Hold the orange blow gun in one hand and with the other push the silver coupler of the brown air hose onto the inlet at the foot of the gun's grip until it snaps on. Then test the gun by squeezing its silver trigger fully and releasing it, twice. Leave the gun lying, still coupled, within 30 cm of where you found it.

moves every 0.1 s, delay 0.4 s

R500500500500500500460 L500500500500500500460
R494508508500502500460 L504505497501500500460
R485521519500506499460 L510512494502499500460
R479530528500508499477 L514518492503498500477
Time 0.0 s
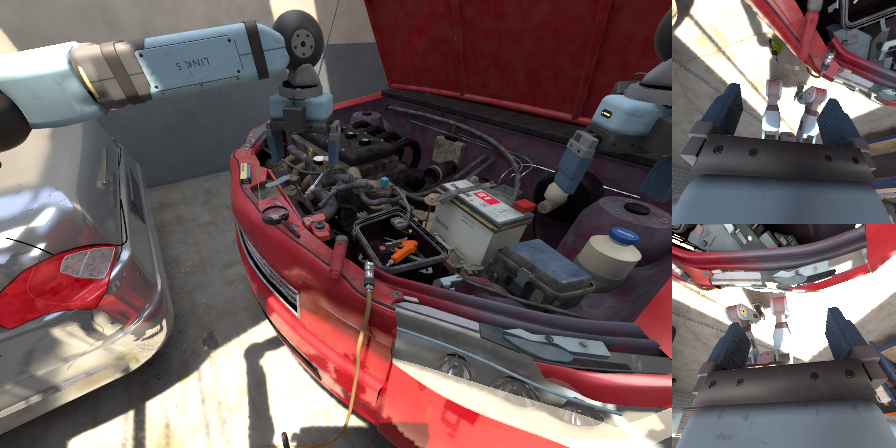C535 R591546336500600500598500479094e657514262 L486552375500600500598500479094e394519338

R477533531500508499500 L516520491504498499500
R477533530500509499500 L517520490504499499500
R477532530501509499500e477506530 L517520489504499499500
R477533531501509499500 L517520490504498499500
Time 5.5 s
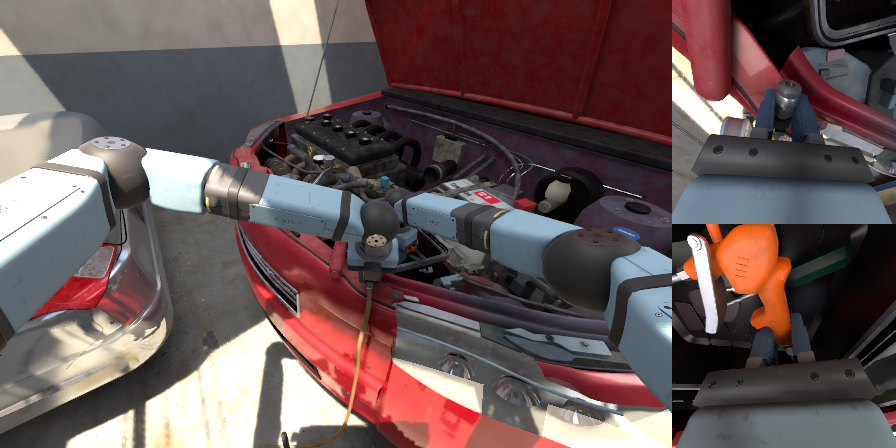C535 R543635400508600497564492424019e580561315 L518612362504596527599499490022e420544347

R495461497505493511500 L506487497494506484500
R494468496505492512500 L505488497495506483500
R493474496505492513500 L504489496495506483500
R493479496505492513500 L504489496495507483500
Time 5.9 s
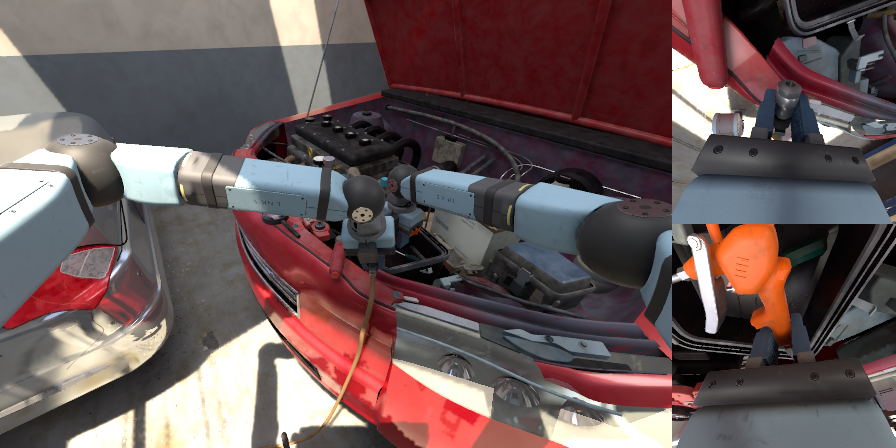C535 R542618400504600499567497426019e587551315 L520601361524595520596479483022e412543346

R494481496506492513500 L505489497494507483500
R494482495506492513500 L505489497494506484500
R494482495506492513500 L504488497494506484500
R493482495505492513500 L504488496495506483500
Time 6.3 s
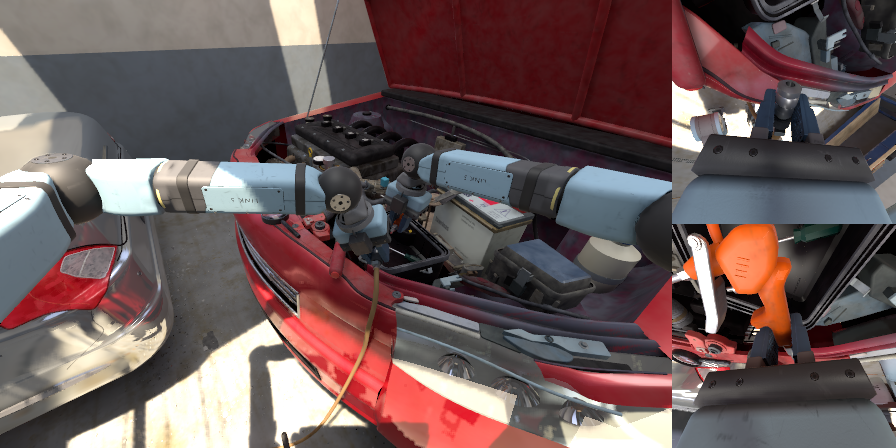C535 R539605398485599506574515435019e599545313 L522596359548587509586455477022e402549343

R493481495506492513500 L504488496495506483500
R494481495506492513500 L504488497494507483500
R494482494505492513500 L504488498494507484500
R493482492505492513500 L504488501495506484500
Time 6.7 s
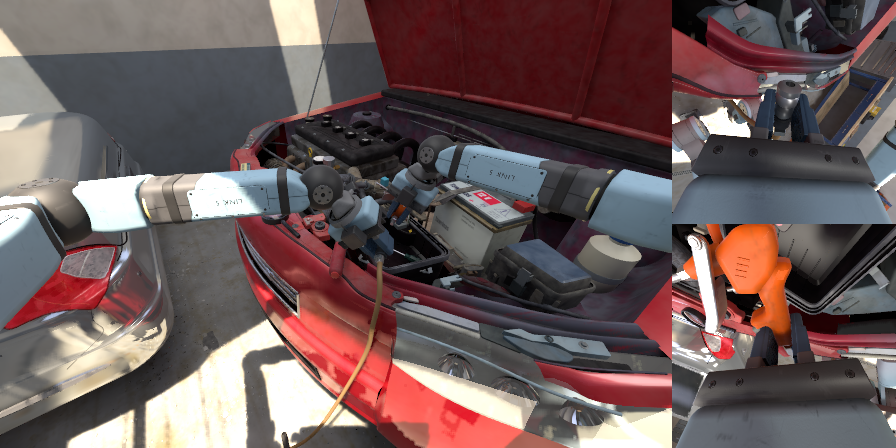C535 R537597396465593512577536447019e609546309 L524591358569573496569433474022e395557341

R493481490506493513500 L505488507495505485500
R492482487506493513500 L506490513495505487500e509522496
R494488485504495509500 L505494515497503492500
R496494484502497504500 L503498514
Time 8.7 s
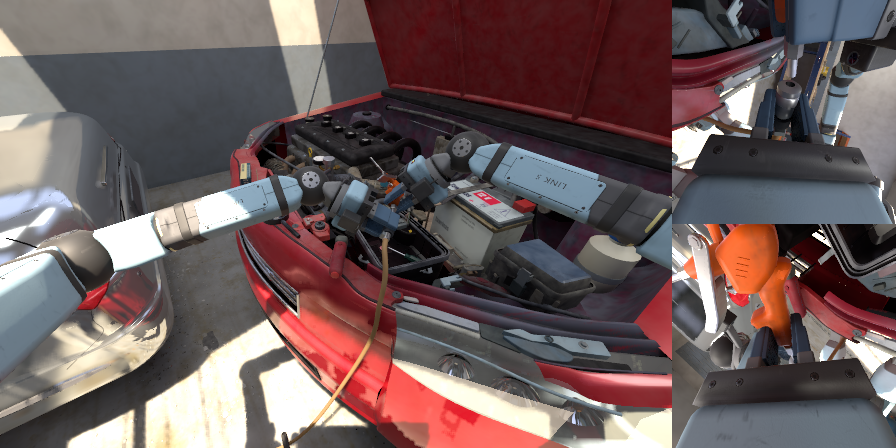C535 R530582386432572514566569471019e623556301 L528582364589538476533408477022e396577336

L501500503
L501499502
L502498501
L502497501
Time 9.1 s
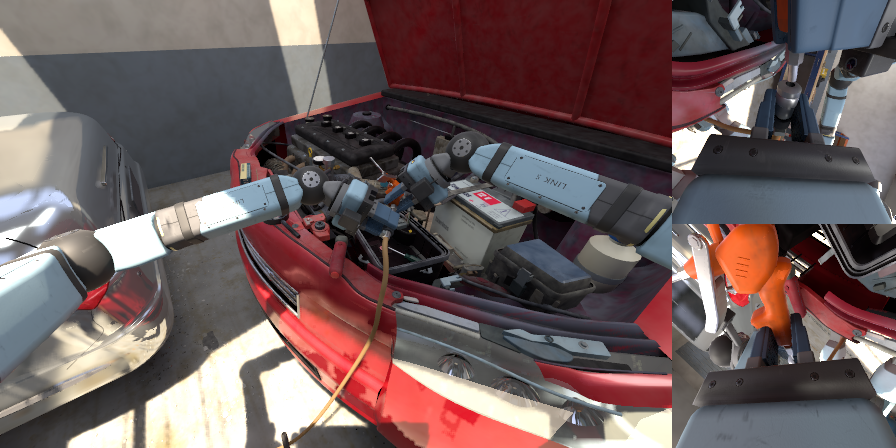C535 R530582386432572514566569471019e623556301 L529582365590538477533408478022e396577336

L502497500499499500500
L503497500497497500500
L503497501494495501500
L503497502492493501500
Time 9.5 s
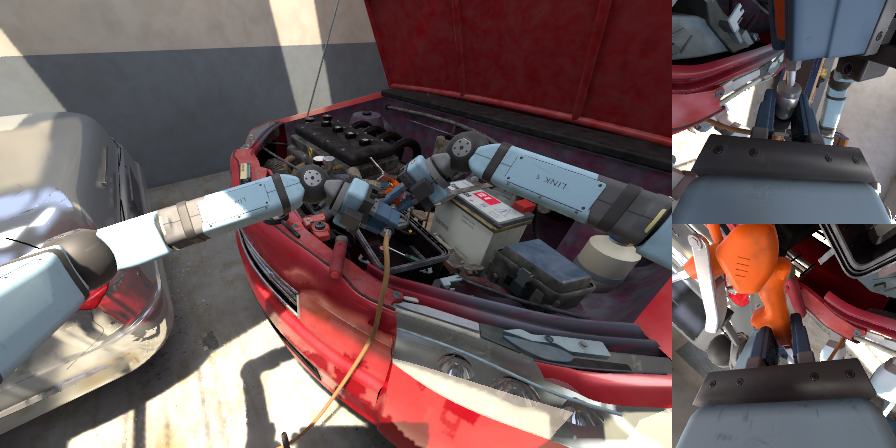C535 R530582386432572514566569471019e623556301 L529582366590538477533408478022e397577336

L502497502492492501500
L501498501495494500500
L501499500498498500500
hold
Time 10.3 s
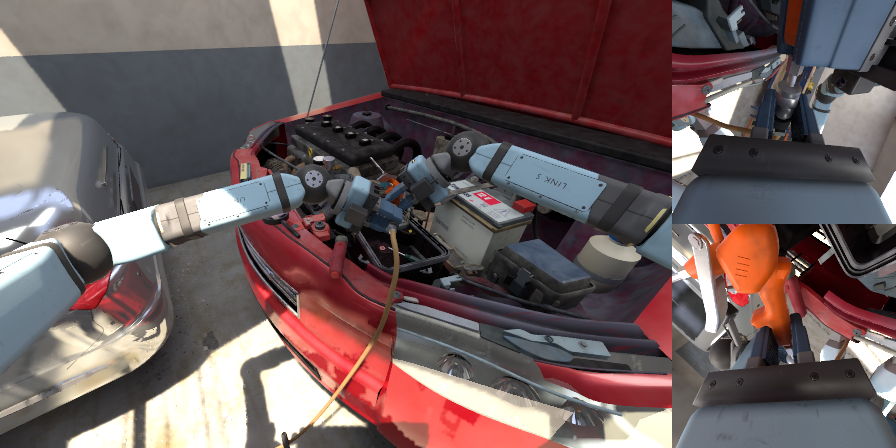C535 R530582386432572513566569471019e623556301 L531581367591538483537407495022e396574337

L502500508
L501500508
L502499508
L502499510
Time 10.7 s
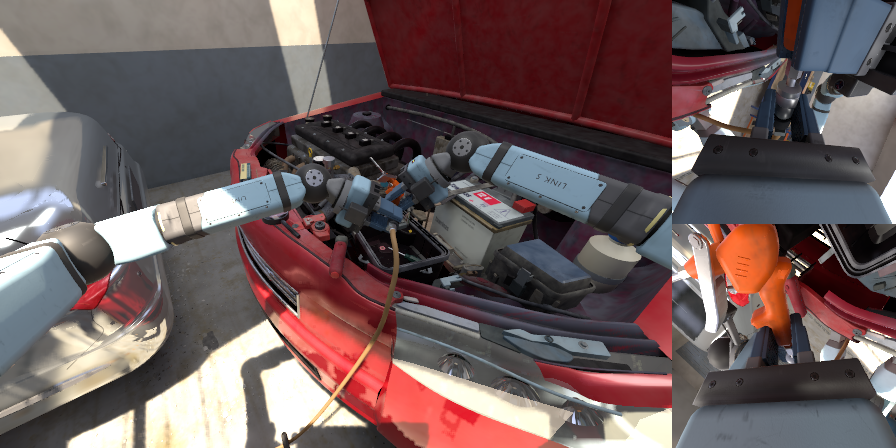C535 R530582386432572513566569471019e623556301 L531581368591538483538407495022e397574337

L501499509
L499499507
L498499501
R497500495 L498499496
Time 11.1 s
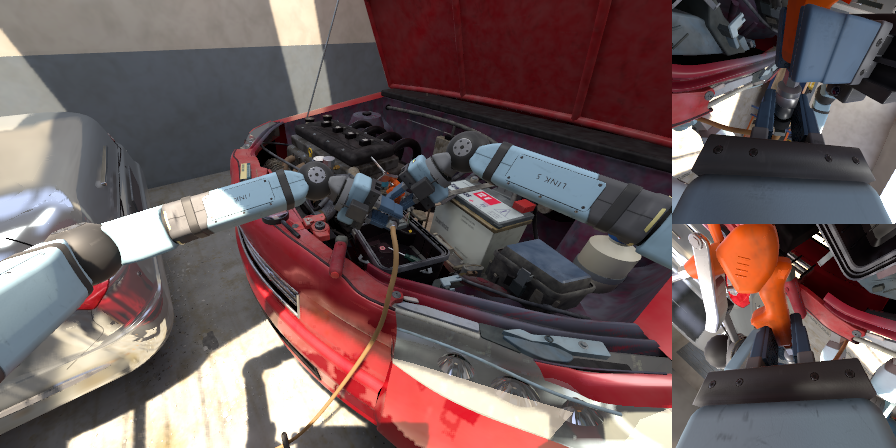C535 R531582387432572514566569470019e623556301 L532581370591538482537407494022e399575337

L498499494
L498499493
hold
L500500496
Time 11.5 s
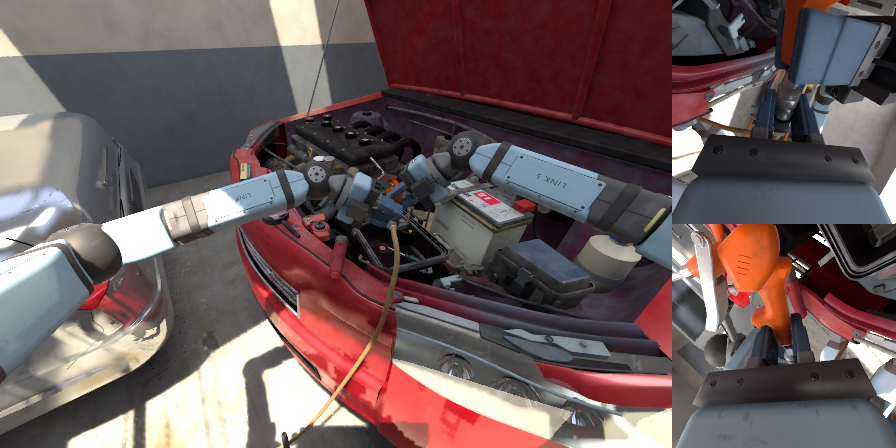C535 R531582386432572514566569471019e623556301 L531581370591538482537407494022e399575337

hold
hold
hold
hold
L500499497
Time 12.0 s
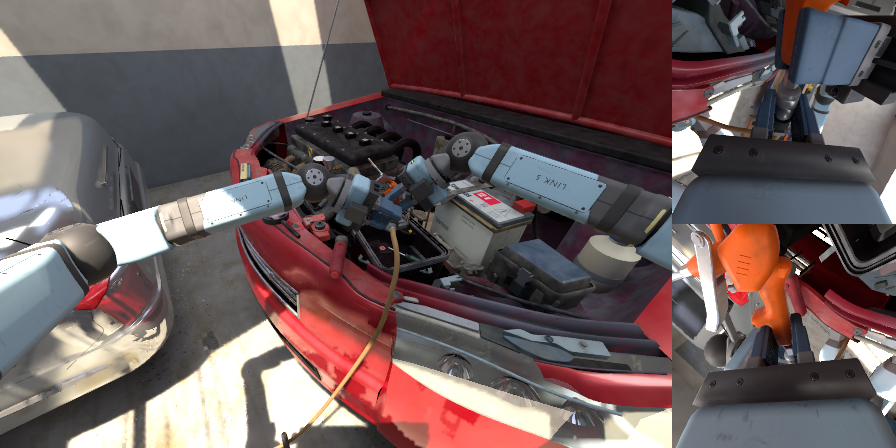C535 R530582385431572513567569472019e623556301 L531581369591538483537407495022e397575337

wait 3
L501499500
R502500503500501499540 L501500502
R501500502500501499540 L501500502
R500500501500500500540 Le500495502
R500499500500500500540
R500500499500500500535
Re501496500
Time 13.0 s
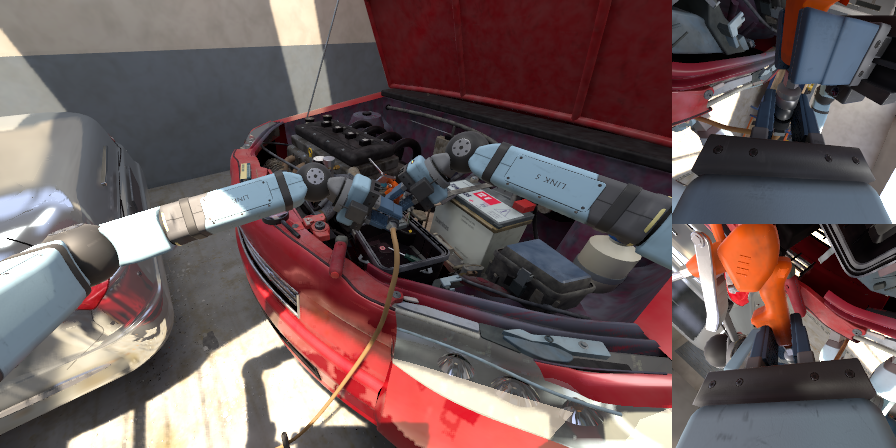C535 R530582386432572513567569471026e623556301 L531581369591537483537407495022e398575337

R500500500
hold
R499499501
R493492507
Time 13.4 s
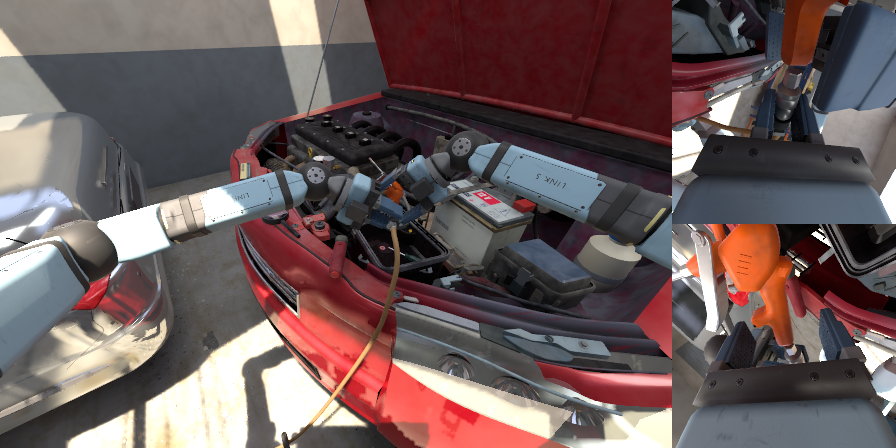C535 R530582386432572513567569471090e623555301 L531581370591538483537407495022e398574338

R487486513
R492492515
R503501513
R506503508
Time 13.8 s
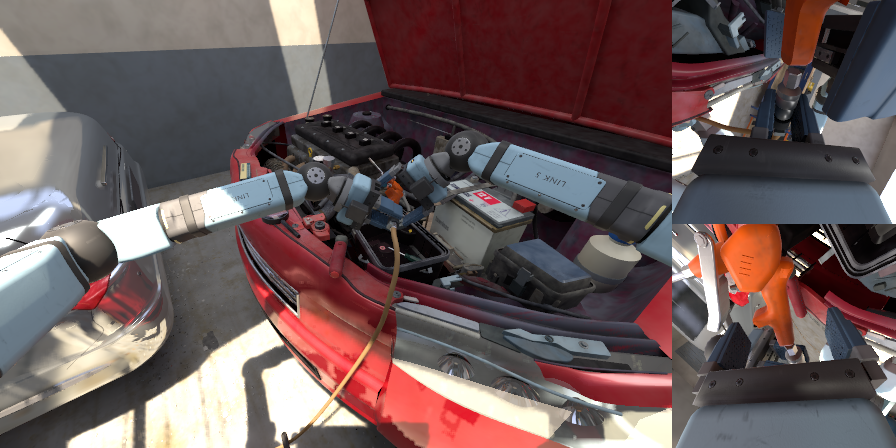C535 R530581386432572513567569471094e623554301 L531581370591538483537407495022e398574338

hold
hold
R500500500501501500460
R500500500501501500460
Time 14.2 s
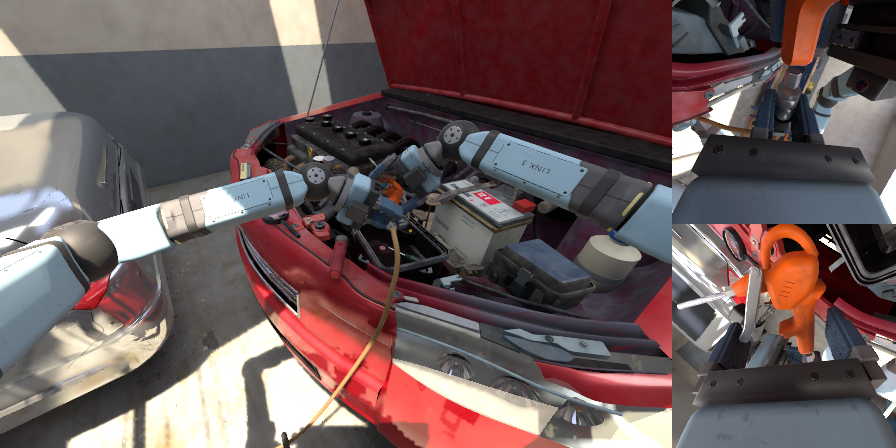C535 R528579392432572513567569471094e617553304 L531581370591538483537407495022e398574337

R500500500500500500460
R500500500500500500460
R500501499500500500477
R499499499
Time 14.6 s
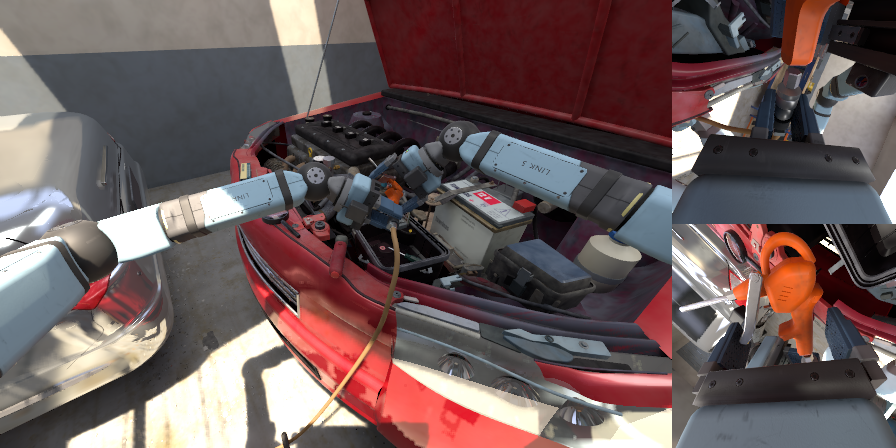C535 R528579393432572514566569471094e617553304 L531581370591538483537407495022e398574337

hold
hold
hold
hold
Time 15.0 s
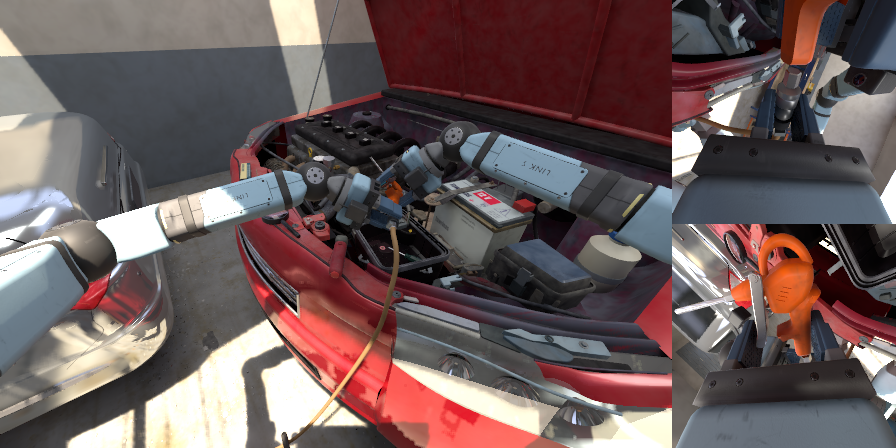C535 R529579393432572514567569471058e618553304 L531581370591538484537407495022e398574337

R499499500500500500536
hold
hold
hold
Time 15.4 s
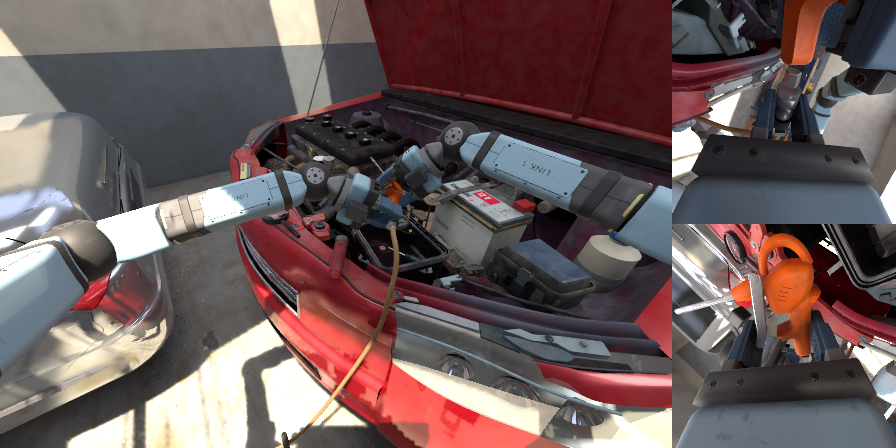C535 R529579393432572514567569471058e618553304 L531581370591538484537407495022e398574337

hold
hold
R500500499500500500460
R500500500500500500460
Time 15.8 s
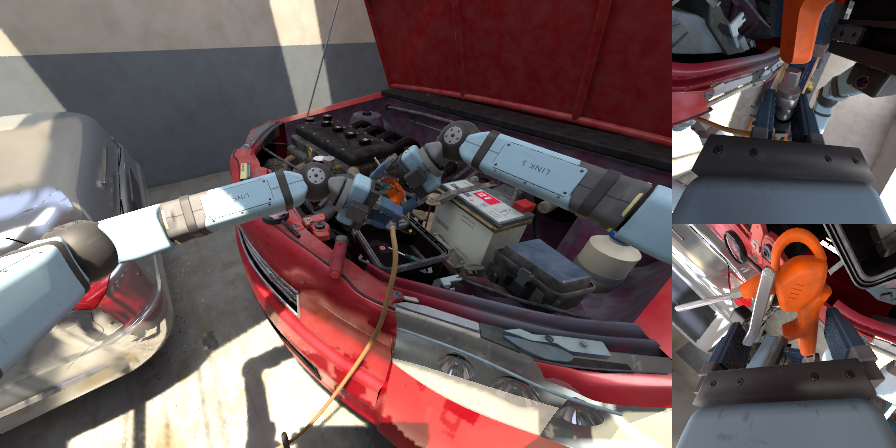C535 R528579393432572514567569471094e617553304 L531581370591538483537407495022e398574337

R500500500500500500460
R499500500500500500475
R499498500
hold
hold
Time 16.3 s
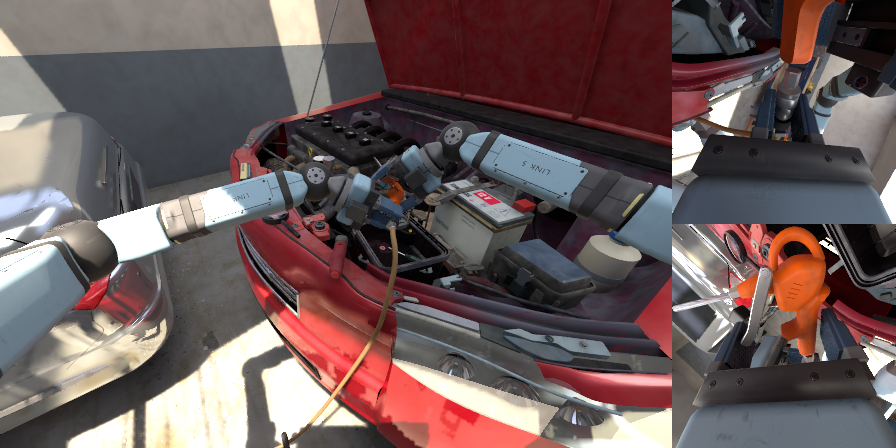C535 R528579393432572514567569471074e617553304 L531581370591538483537407495022e398574337

hold
R499498500499500500537
hold
hold
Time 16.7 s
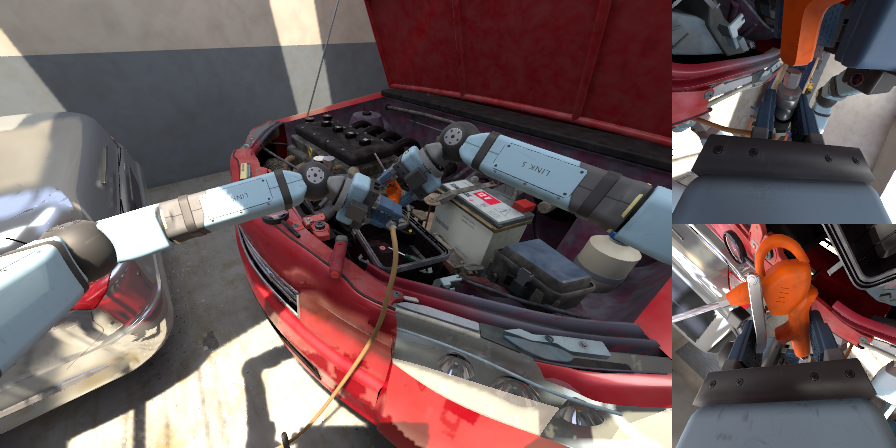C535 R528580393432572514567569472057e617553304 L531580370591537484537407494022e398574337

hold
hold
hold
R500501498503503499500
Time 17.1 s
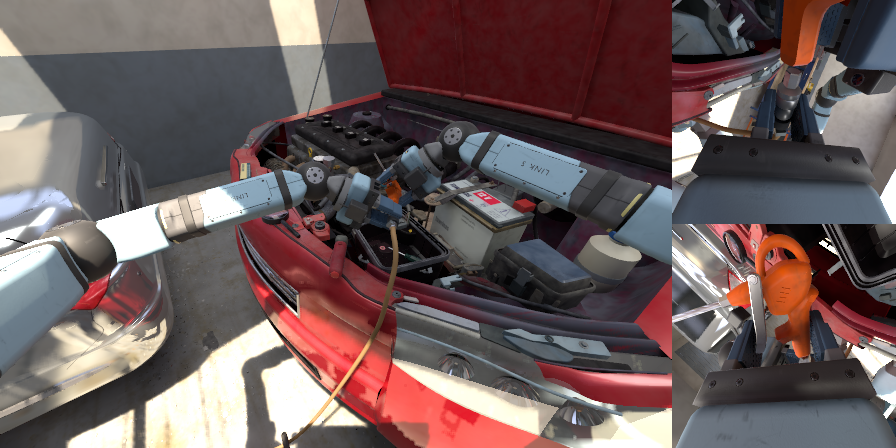C535 R528579393432572514567569472067e617553305 L531581369591538483537407495022e398574337

R499501495508508497500
R499500492511511496500
R499499491511512495500
R502503491510510496460
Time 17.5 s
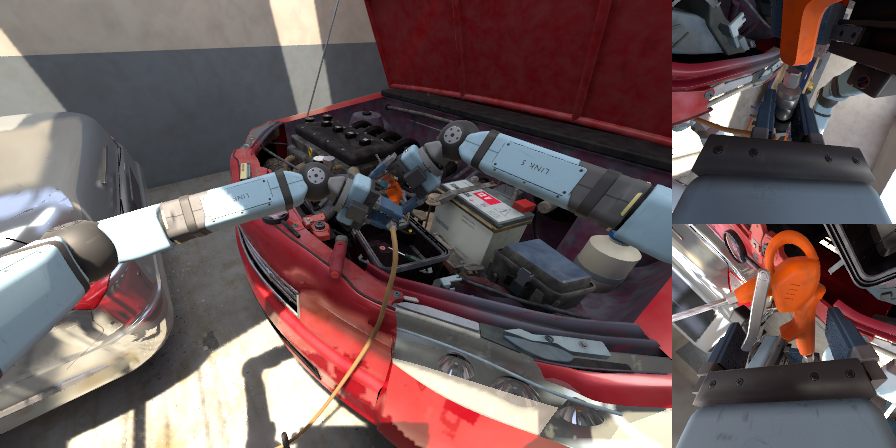C535 R528579393432572514567569471094e617553305 L531581370591538483537407495022e398574337

R507508491508508497460
R509510492505505499460
R505505496502502500466
hold
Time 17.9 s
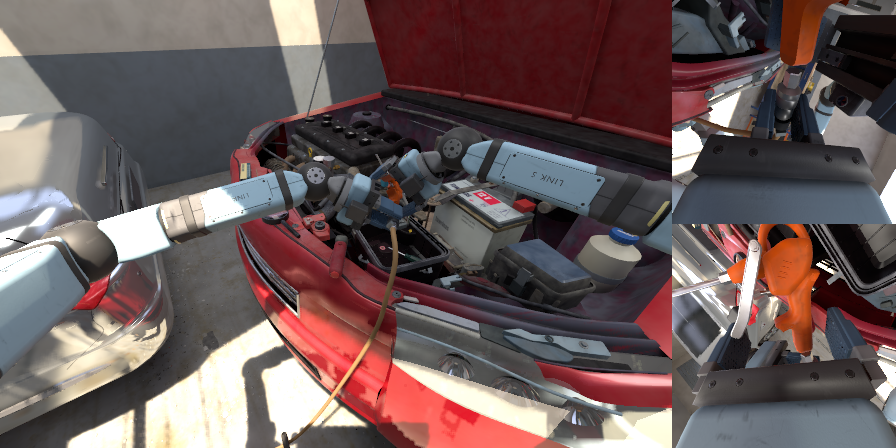C535 R528579390440572534567569471094e624549301 L531581370591538483537407495022e398574338

hold
R500500500500500500460
R501500500500500500460
R500500500500500500471
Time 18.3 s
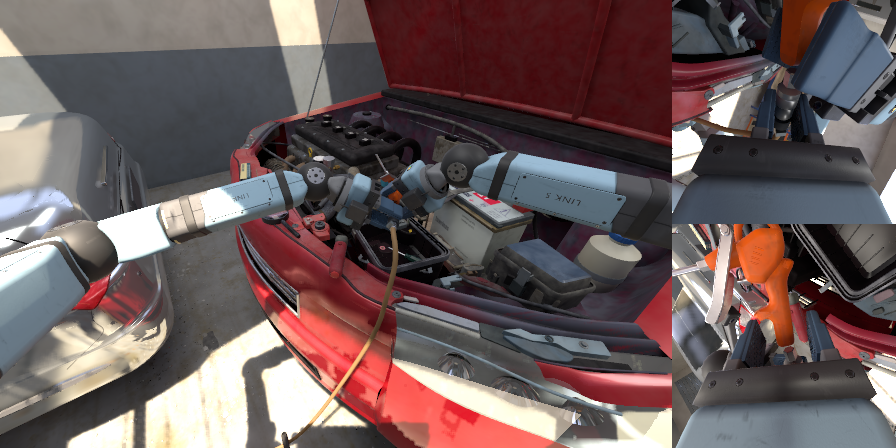C535 R530582387445570544566570471050e629547298 L531581370591538483537407495022e398574338

hold
hold
hold
L500500499500500501524
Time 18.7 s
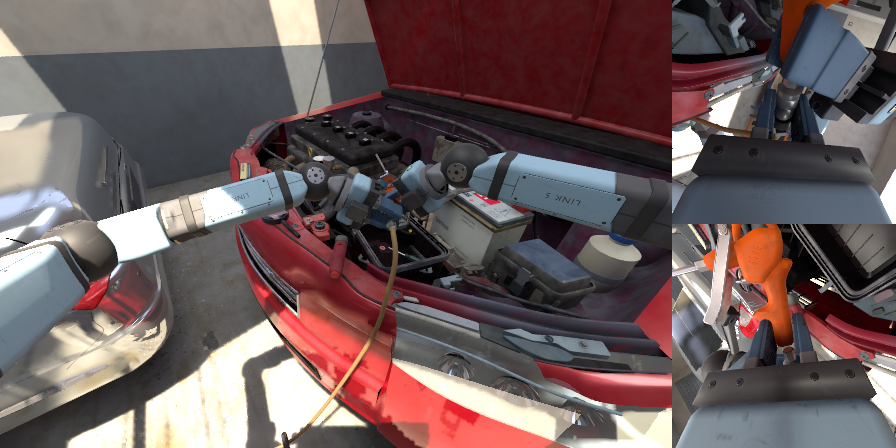C535 R530582387445571544566570471022e629547298 L531581370591538483537407495022e398574337

hold
hold
hold
hold
hold
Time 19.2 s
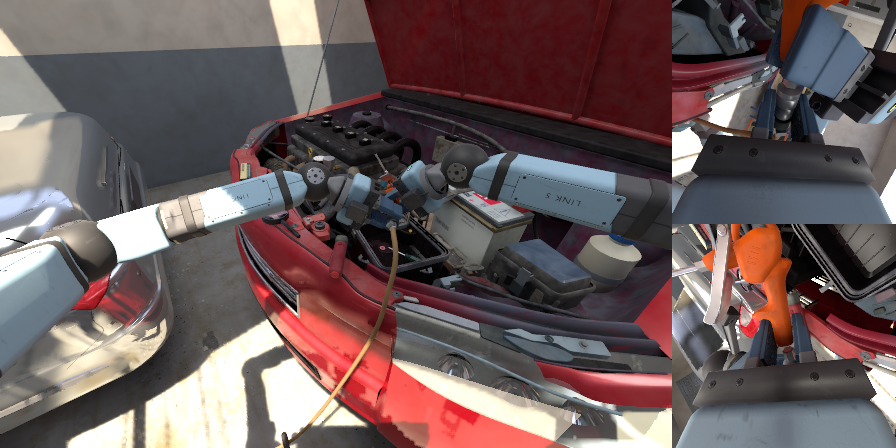C535 R530582387444570544565570471022e629547298 L531581370591538484537407495022e398574337

hold
hold
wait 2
L492496502
L478490504
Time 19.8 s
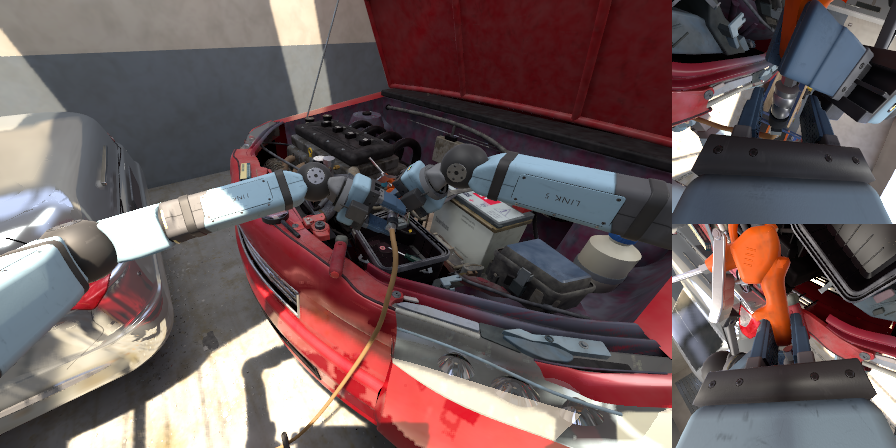C535 R530583387445570545566570471019e629547298 L531581369591538483538407495046e398574337

R502504502497500497500 L466484506
R507513506492502492500 L461480507
R510519508488504489500 L461477507
R510520509486504488500 L463474507
R510519509487503488500 L467474505
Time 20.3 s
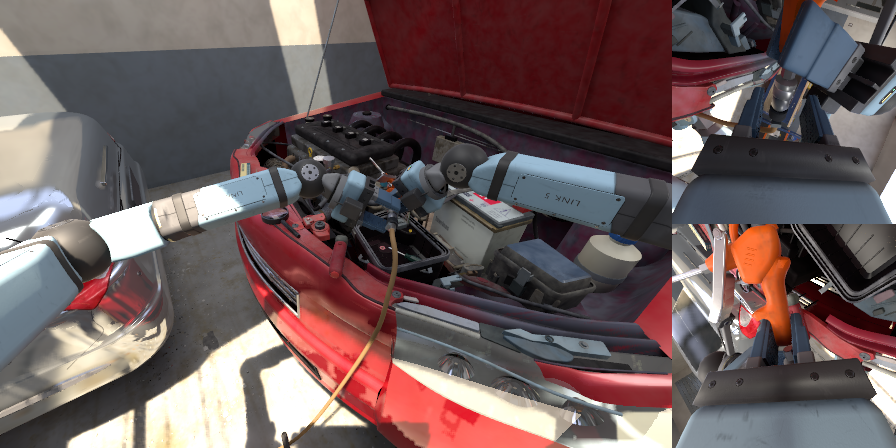C535 R530583387445570545566570471019e629547298 L527579370591538484538408495046e394573336

R510519508487503488500 L473478504e482489493
R511519508487504488500 L483485503e487491495
R511519509487504488500 L493494502
R511520509487504488500
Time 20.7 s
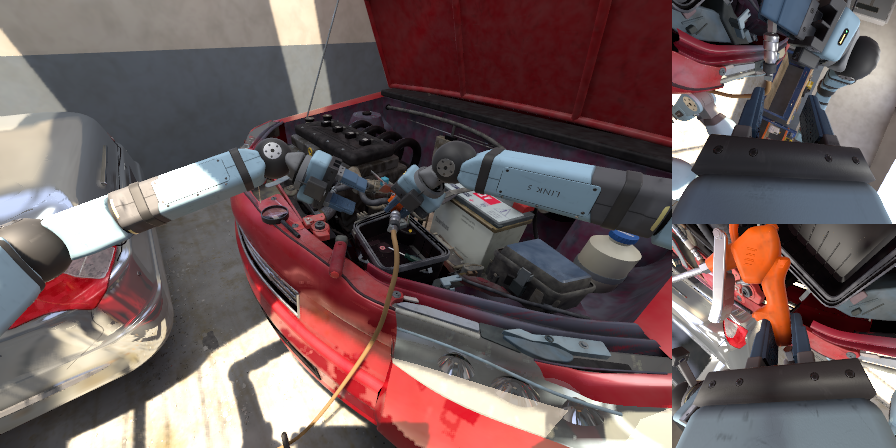C535 R534590390458584534573554458019e623545302 L510569374591538484538408495046e382569332

R510522508487504488500
R510525508487503489500
R510528508487503489500
R510534508488503489500
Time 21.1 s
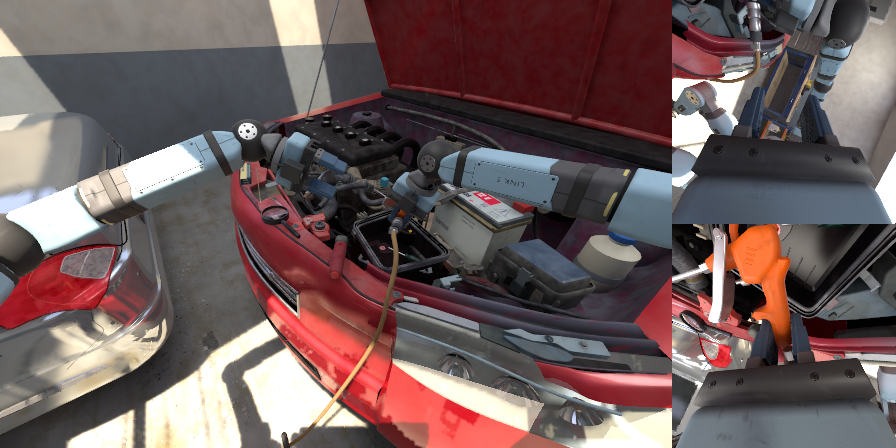C535 R539599394475595518578530445019e612544308 L502562375591538484538408495046e377566330

R508540507490503490500
R505541504493502493500
R502535502497501496500
R501527501
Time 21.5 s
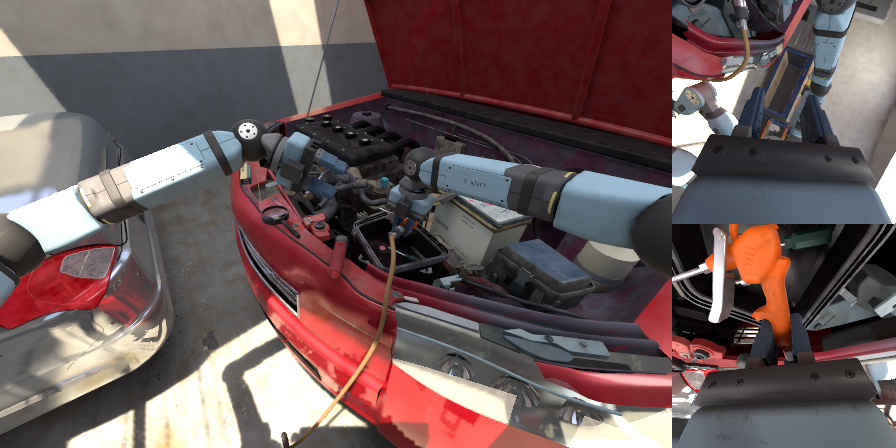C535 R543611398493600498578505437019e597548313 L502562375591538483538408495046e377566331

R500519500
R500512500500500500500
R500505500
hold
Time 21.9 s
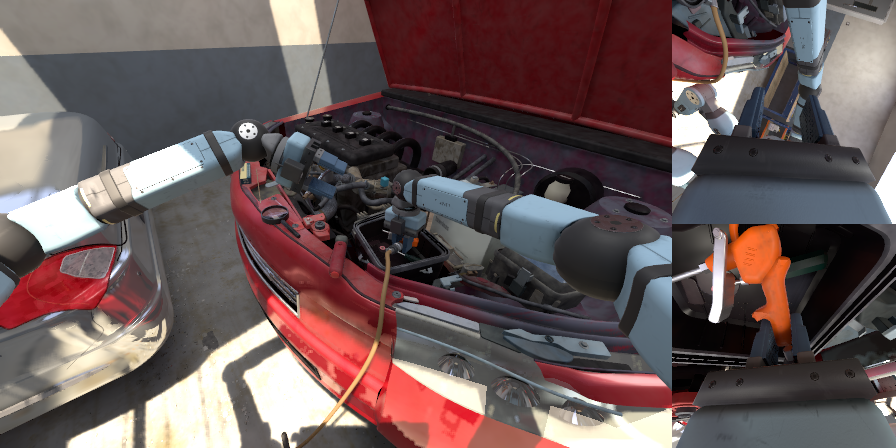C535 R546628400503599487575489435019e581558315 L502562375591538483538408495046e377566330

hold
hold
R500501500
R500503500
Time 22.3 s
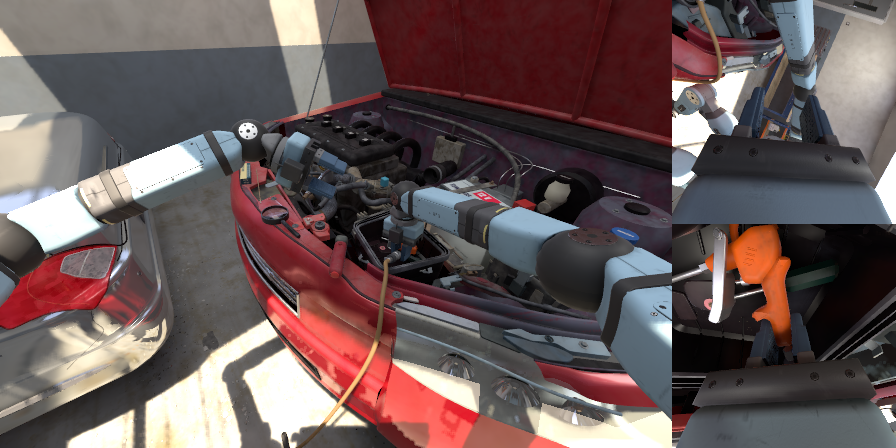C535 R546634400503599487575489435019e578562315 L502562375591538483538408495046e377566330

hold
hold
R500502499499500500521
hold
hold
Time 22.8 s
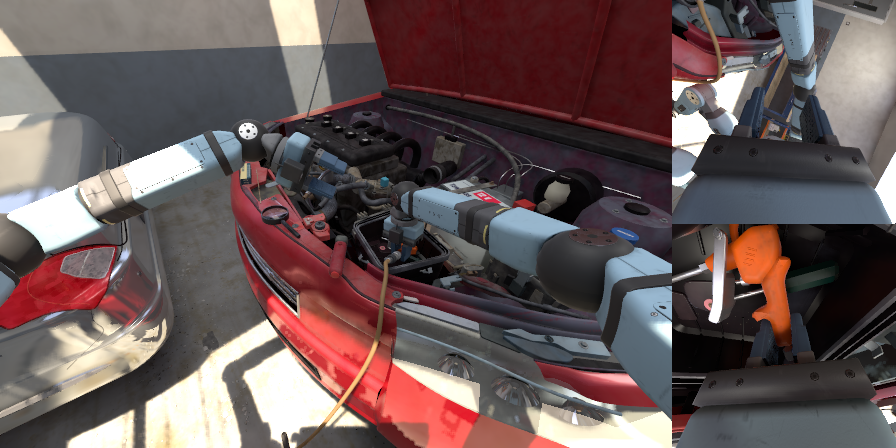C535 R546634400504599488575489435019e578562315 L502562375591538483538408495046e377566331

hold
R500498500
R499486501
R499472502
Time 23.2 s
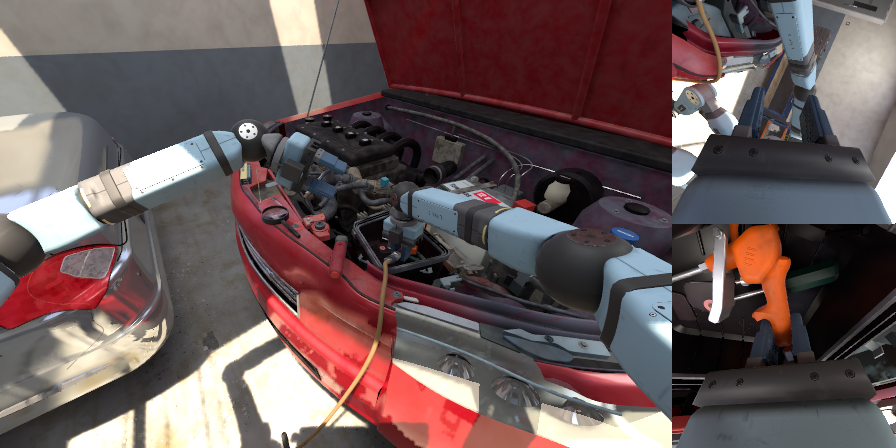C535 R546634400504599488575489435024e578562315 L502562375591538483538408495046e377566331

R500459502
R500452499
R501451491
R502454482e535465495
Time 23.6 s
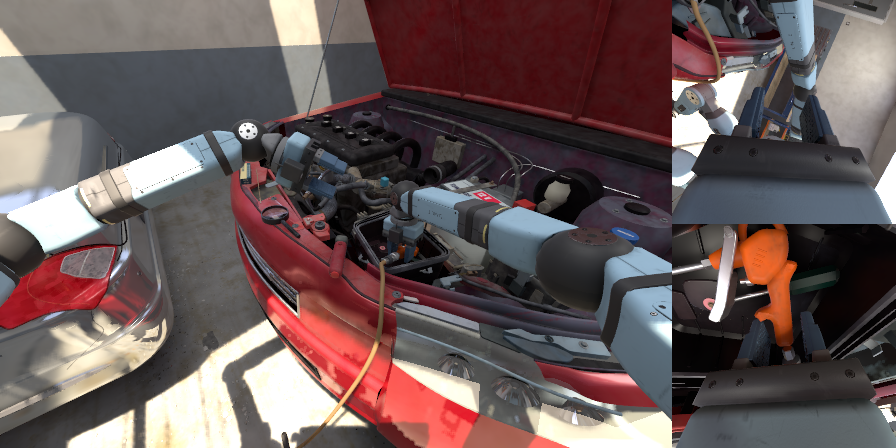C535 R546632400504599487575489435040e578561315 L502562375591538483538408495046e377566330

R504460472
R505465464
R506468460
R506469460
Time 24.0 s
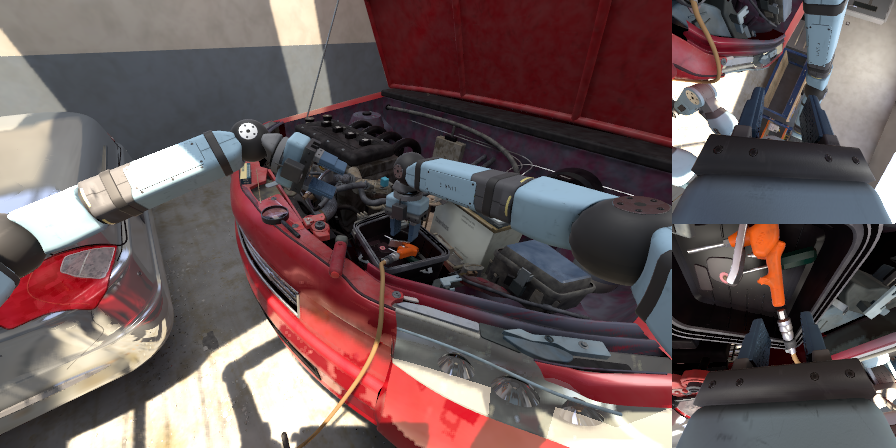C535 R546612399504599487575489435040e586549316 L502562375591538483538408495046e377566330

R505474466
R503480474
R501489485
hold
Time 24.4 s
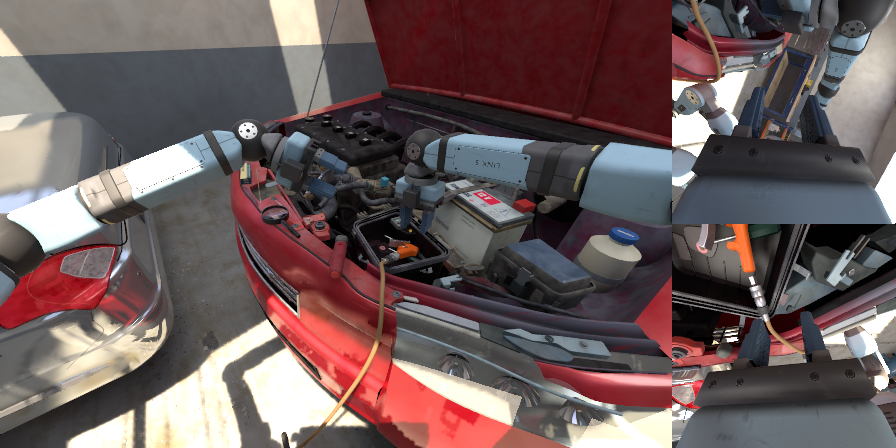C535 R548596384504599488575489435040e605536310 L502562375591538483538408495046e377566331

hold
hold
hold
hold
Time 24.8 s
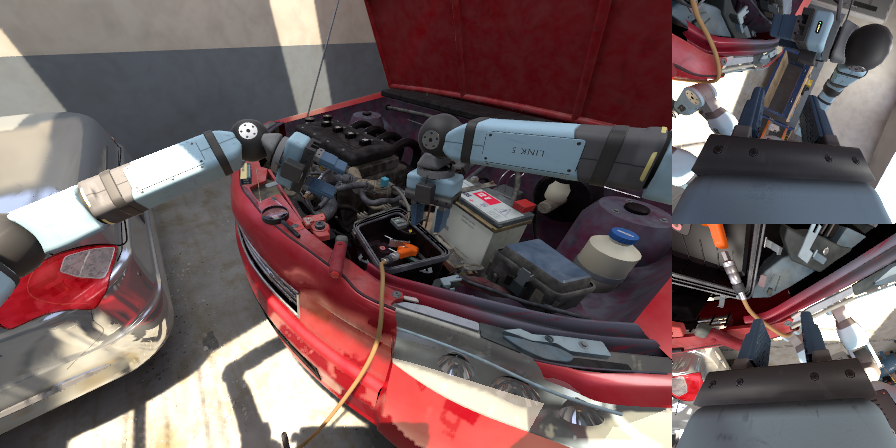C535 R549586373504599488575489435040e615530306 L502562375591538483538408495046e377566331

hold
hold
hold
hold
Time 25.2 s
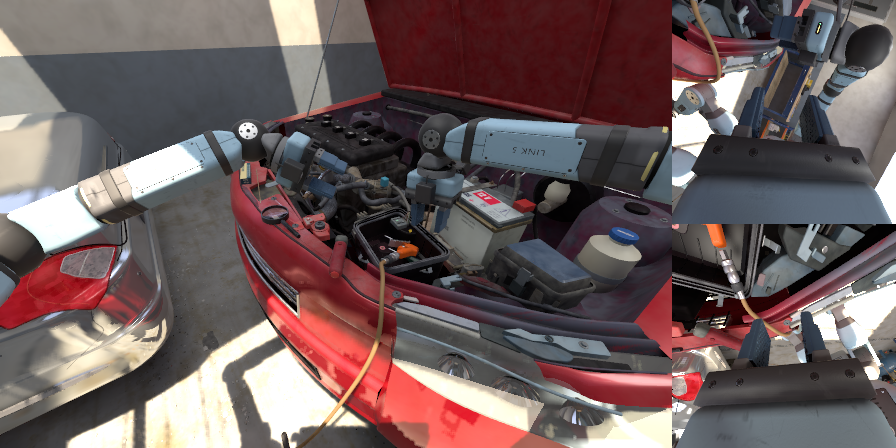C535 R549587373504599487575489435040e615530306 L502562375591538483538408495046e377566331

hold
hold
hold
hold
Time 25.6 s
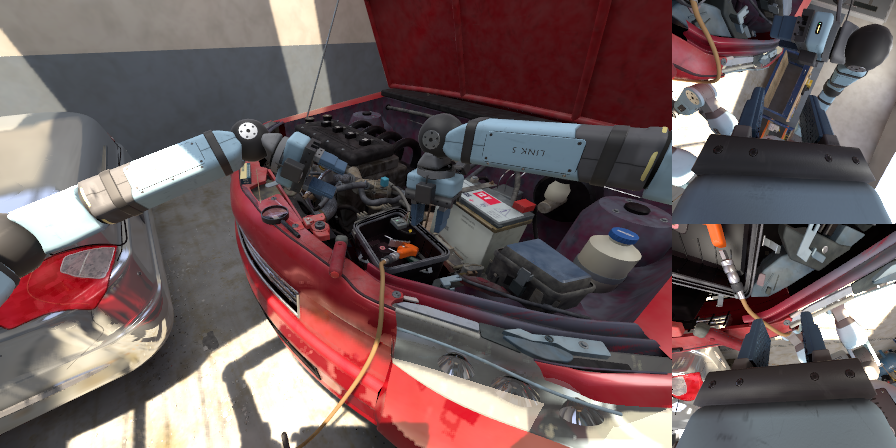C535 R549587373504599487575489435040e615530306 L502562375591538483538408495046e377566331

hold
hold
hold
hold
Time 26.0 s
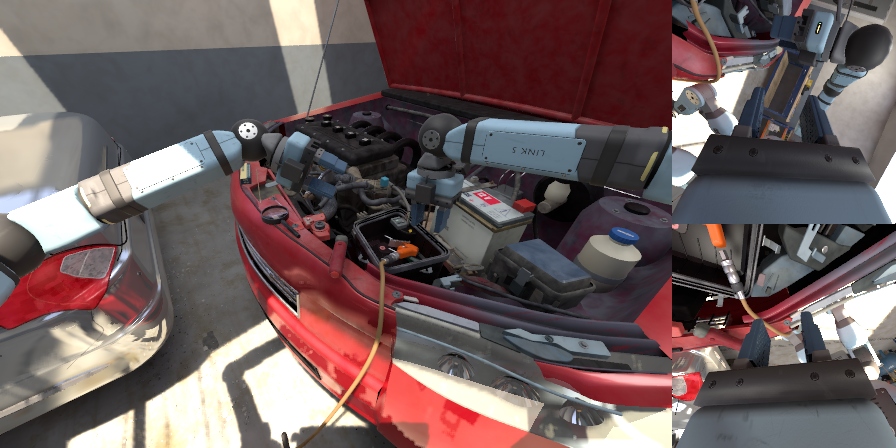C535 R549587373504599487575489435040e615530306 L502562375591538483538408495046e377566331

done
